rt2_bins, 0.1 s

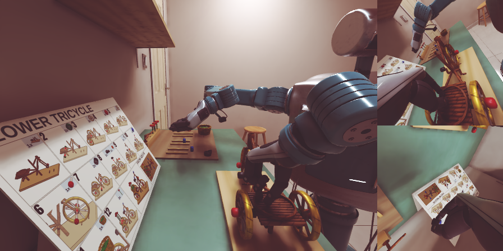R 511 -464 956, 30 -89 -33, 88 39 -26, 3, tips 15 34 124, 16 60 126, 6 45 63. L 597 -97 891, 0 -1 -100, 29 96 -1, 0, tips 15 -37 124, 16 -56 126, 6 -44 74. Base. Camera 923 10 1121, -69 -67 -25, -69 72 -1

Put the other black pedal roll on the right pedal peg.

0 134 140 135 122 137 137 255 128 128 128 128 128 128 128 128 128 128 128 128 128 128 128 246 128 128 128 128 128 128 128 128 128 128 128 128
